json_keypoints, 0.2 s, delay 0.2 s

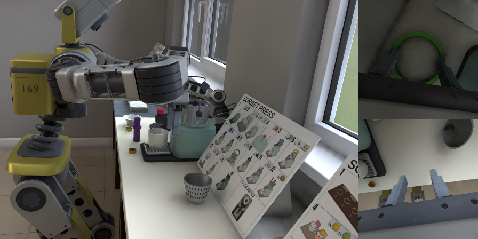R 339 -169 182, 0 0 -100, 9 -100 0, 46. L 633 74 17, 16 -54 -82, -96 -28 0, 73. Base. Camera 142 -1063 497, 22 93 -30, 97 -21 8
{"right": {"points": [339.2, -168.7, 301.6, 336.1, -136.0, 181.5, 341.8, -202.1, 181.7]}, "left": {"points": [613.9, 138.7, 115.9, 588.5, 60.6, 16.9, 677.7, 86.5, 17.1]}, "base": [0.0, 0.0, 0.000]}

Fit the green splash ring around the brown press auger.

{"right": {"points": [339.2, -168.8, 301.7, 336.1, -136.1, 181.6, 341.8, -202.1, 181.8]}, "left": {"points": [612.5, 145.1, 127.1, 585.2, 66.4, 28.1, 678.2, 93.4, 28.3]}, "base": [-0.1, 0.0, 0.000]}
